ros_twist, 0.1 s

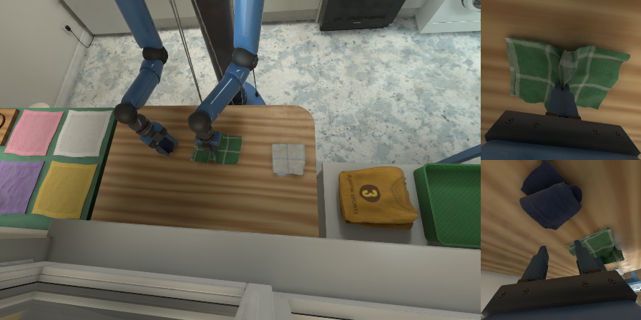R 500 -149 210, 22 38 -90, -87 50 1, 51. L 486 35 177, 3 -1 -100, 7 100 0, 3. Base. Camera 812 276 1028, -31 -14 -94, -8 99 -12

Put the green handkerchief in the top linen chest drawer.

right_twist: {linear: {x: 0.000, y: 0.000, z: 0.000}, angular: {x: 0.00, y: 0.00, z: 0.00}}
right_gripper: {position: 0.051}
left_twist: {linear: {x: -0.005, y: 0.003, z: 0.054}, angular: {x: -0.03, y: -0.08, z: 0.00}}
left_gripper: {position: 0.005}
cmd_vel: {linear: {x: 0.000, y: 0.000}, angular: {z: 0.00}}
